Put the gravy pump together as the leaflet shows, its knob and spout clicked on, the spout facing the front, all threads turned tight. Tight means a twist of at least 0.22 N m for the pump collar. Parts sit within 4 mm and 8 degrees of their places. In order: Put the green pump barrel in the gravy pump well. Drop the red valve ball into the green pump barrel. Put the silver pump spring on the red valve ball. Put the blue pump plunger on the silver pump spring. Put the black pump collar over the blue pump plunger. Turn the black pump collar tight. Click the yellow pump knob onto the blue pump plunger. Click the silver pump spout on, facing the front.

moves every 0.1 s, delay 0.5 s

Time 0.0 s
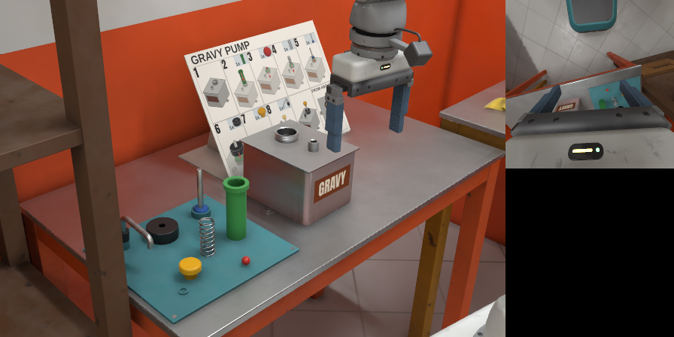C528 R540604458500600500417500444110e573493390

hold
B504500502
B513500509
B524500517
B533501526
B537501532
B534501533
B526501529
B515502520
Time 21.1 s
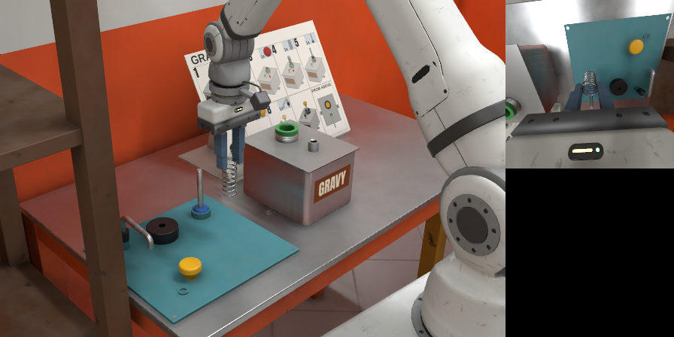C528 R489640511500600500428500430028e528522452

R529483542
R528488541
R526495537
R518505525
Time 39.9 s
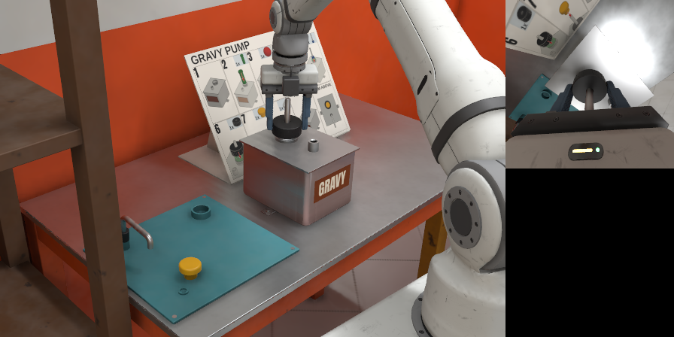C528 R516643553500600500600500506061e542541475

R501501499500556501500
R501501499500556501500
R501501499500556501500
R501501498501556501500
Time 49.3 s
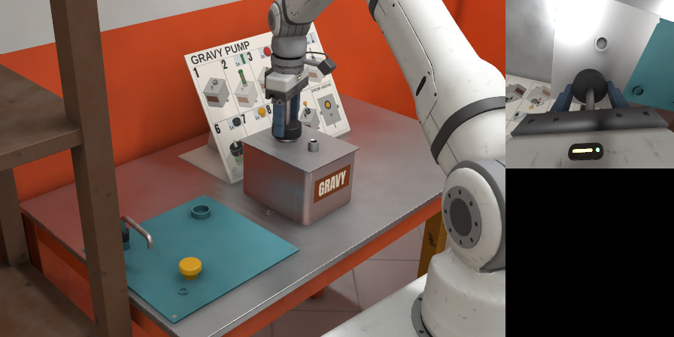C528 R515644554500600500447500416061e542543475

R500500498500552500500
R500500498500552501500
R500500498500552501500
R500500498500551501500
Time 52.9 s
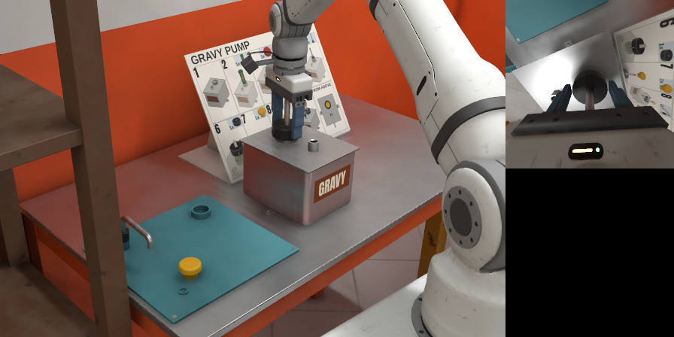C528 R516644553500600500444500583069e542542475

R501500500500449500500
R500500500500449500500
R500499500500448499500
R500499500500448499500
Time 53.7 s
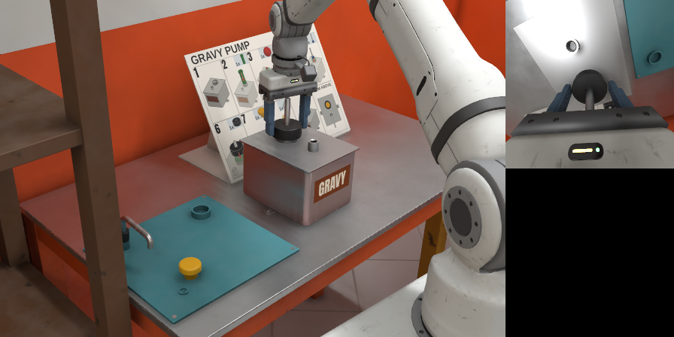C528 R516644553500600500417500445069e542542475

R500500500500448499500
R500499500501448499500
R500499500500448500500
R501500500500449500500
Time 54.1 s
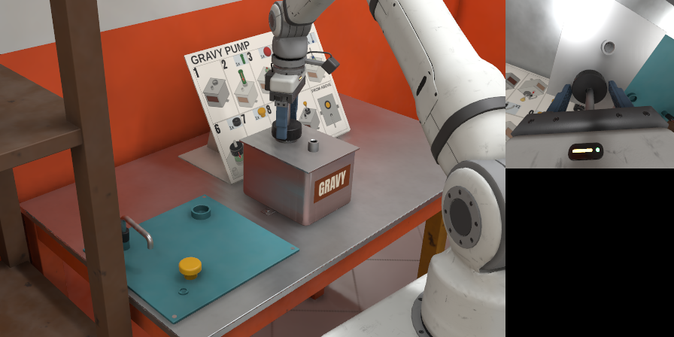C528 R516644553500600500471500404069e542542475

R501500500500449500500
R500500499500448500500
R500499500500448500500
R500500500500456500500
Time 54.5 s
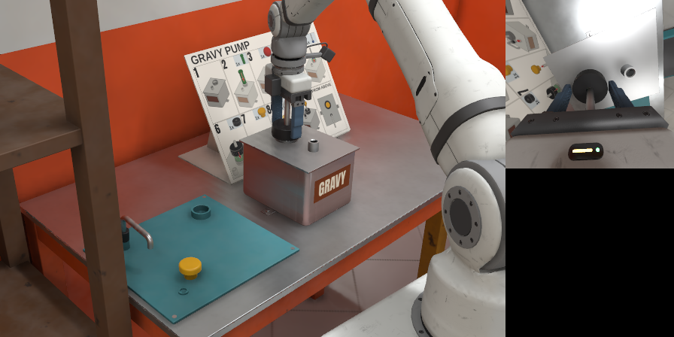C528 R515644553500600500555500417069e542542475

R500500500500476500500
hold
hold
R500500500500500500484
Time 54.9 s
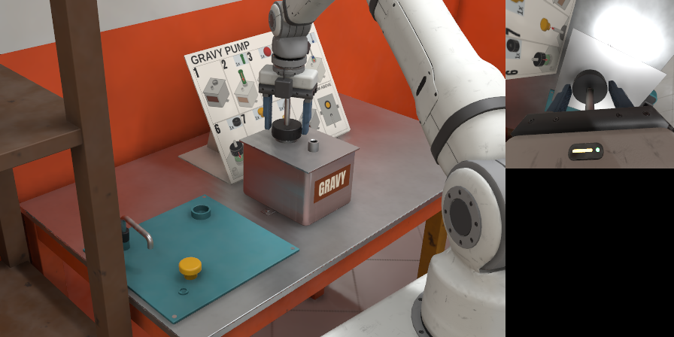C528 R516644553500600500598500480069e542542475

hold
hold
hold
R500499500500502500500
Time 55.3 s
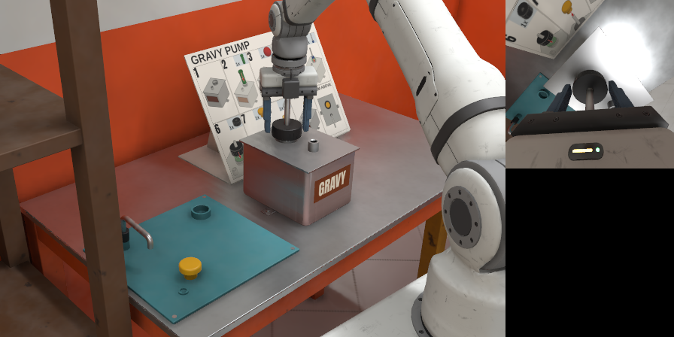C528 R516644553500600500599500511069e542543475

R500499500500518500500
R500500500501538500492
R500500500500549500500
R500500500500552501500
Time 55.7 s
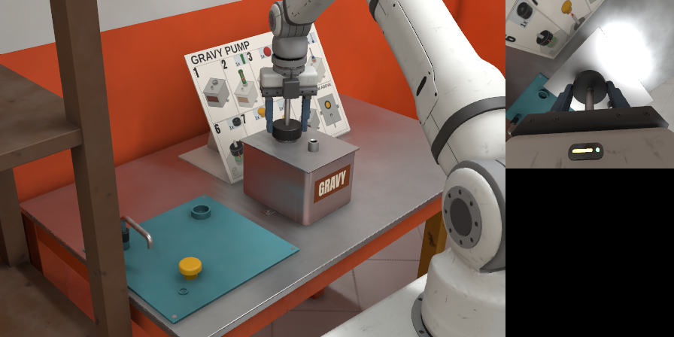C528 R516644553500600500599500511061e542543475

R499500500500552501500
R499500500500552501500
R499500500500552501500
R499500500500552501500
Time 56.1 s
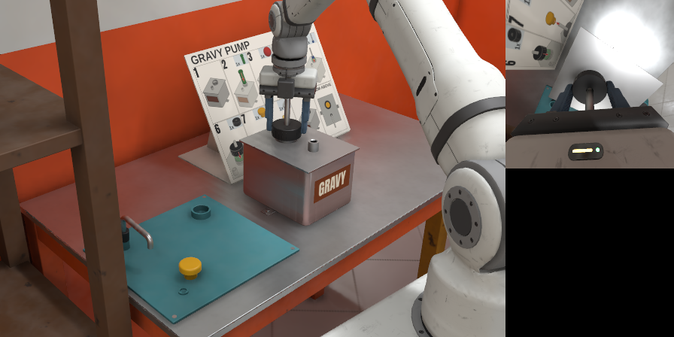C528 R516644553500600500596500473061e542543475

R499500500501552501500
R499500500501552501500
R499500500501552501500
R499500500501552501500
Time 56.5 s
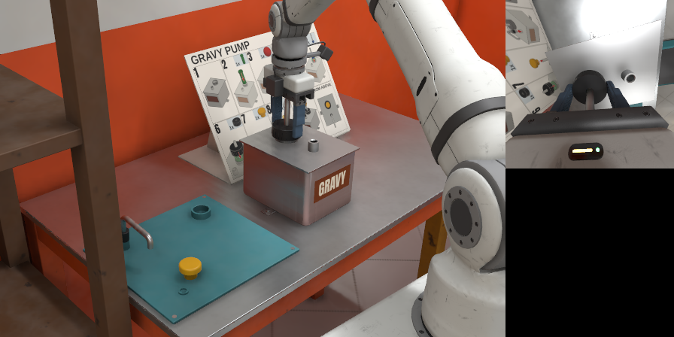C528 R516644553500600500557500418061e542543476

R499500500501552501500
R499500500501552500500
R499500500501552500500
R499500500501552500500
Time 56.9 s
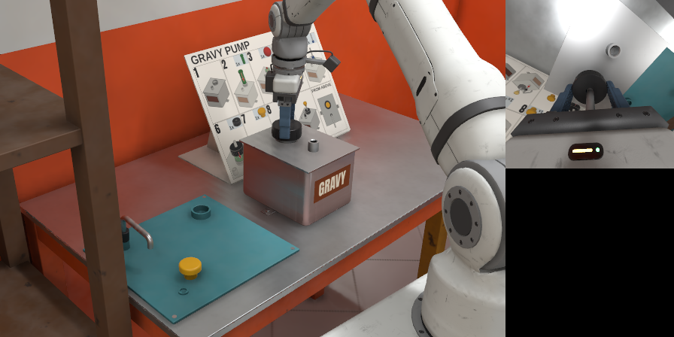C528 R516644553500600499473500404061e542543476

R499500500501552500500
R499500500501552500500
R500500500501552500500
R500500500501551500500
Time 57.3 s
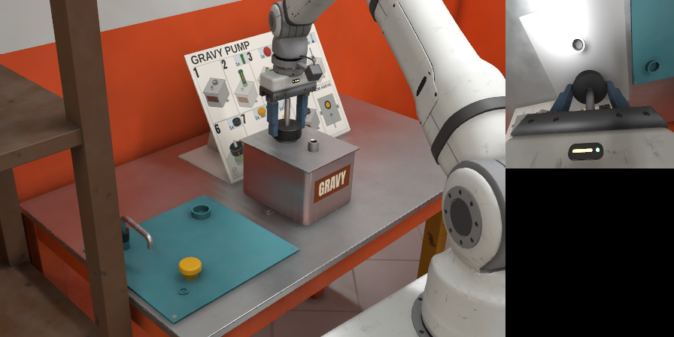C528 R516644553500600500413500450061e542543476

R500500500500551500500
R500500500500552500500
R500500500500552501500
R500500500500552501500
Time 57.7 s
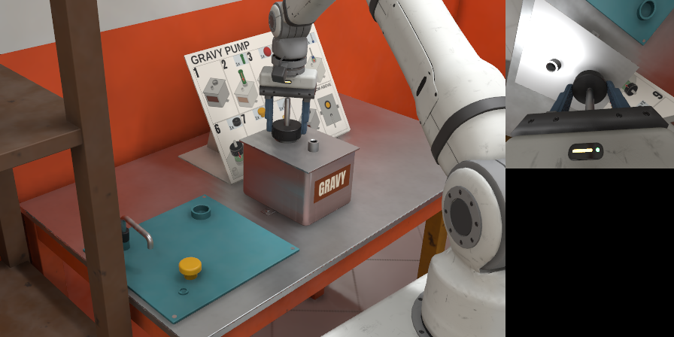C528 R516644553500600500404500526061e542543476

R500500500501552501500
R500500500501552501500
R500500500501552501500
R500500500501552501500
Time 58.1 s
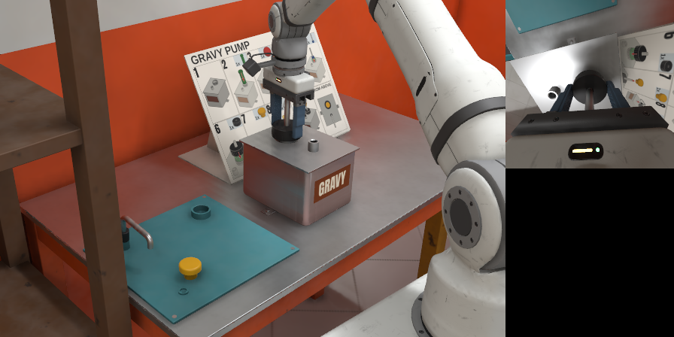C528 R516644553500600500441500581061e542543476

R500500500501552500500
R500500500501551500500
R500499500500535500500
hold
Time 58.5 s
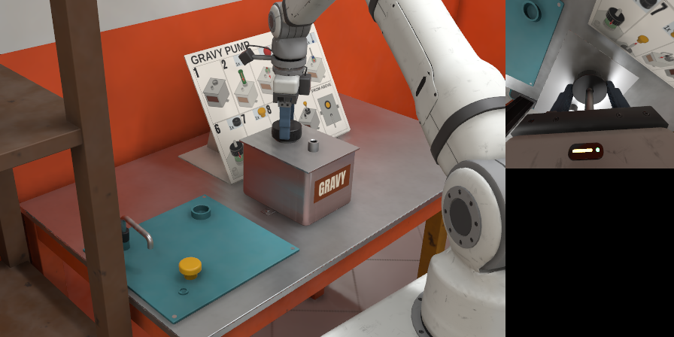C528 R516645553500600500516500599061e542543476

hold
R500499500500500500500
R500499500501500500510
R500499500501500500508
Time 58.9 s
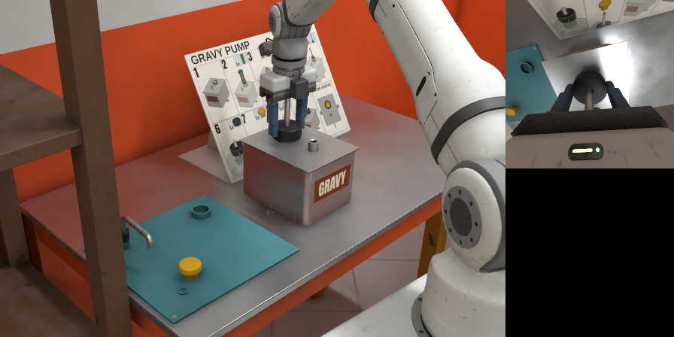C528 R516645553500600500580500559061e542543476

R500499500500500500500
hold
R500501499500499500500
R500500499500483500500
R500499500500463500500
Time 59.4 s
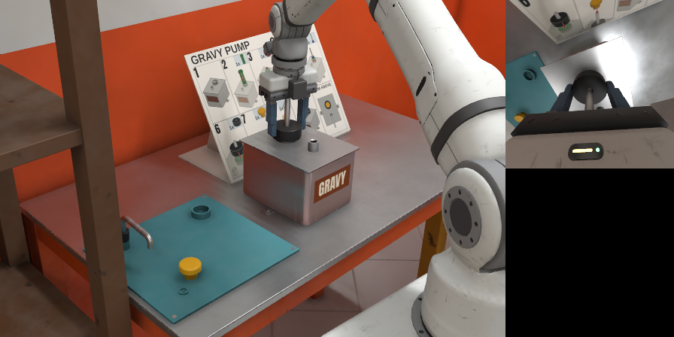C528 R516645553500600500587500549062e542543476

R500500500500453500500
R500501500500451500500
R500500500501450500500
R500499500501450500500
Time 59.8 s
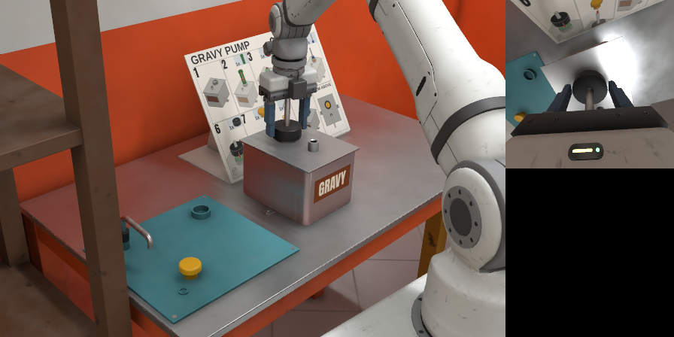C528 R516645553500600500585500553069e542543476

R500499499500450499500
R500500500500450499500
R500500500500450500500
R501500500500451500500
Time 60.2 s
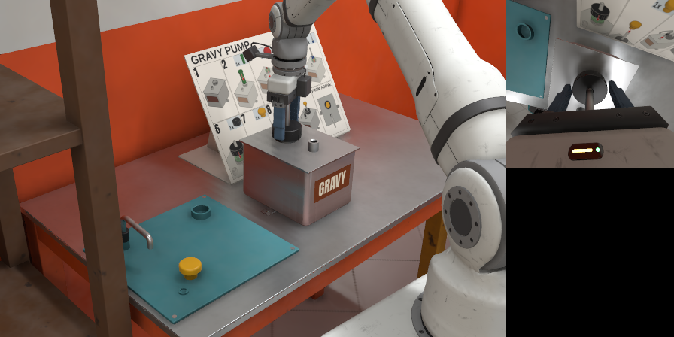C528 R515645553500600500531500595069e542543476

R501499500500451500500
R500500500500452499500
R500500500500467499500
R500500499500486500500
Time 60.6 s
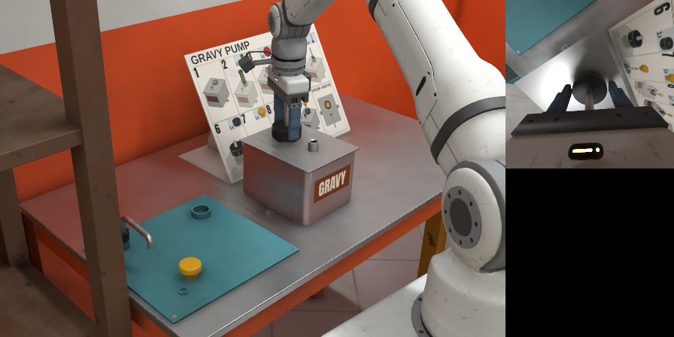C528 R515645553500600500458500591069e541543475

hold
hold
R500499500500501500484
hold
